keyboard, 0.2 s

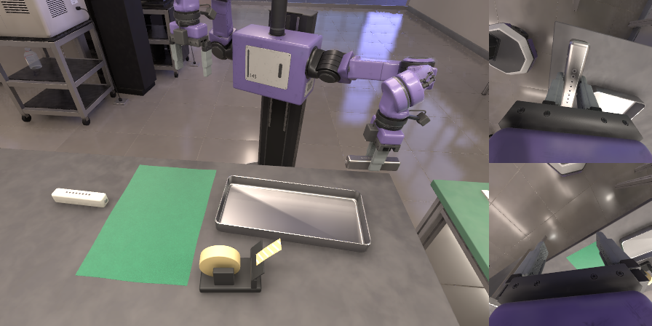R -150 319 810, 0 100 0, 87 0 -49, 94. L 358 484 579, 0 100 0, -5 0 -100, 28. Base. Camera 566, 1 65 76, 100 -1 0

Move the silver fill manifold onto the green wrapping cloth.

L> x28 B 17 0 0.4
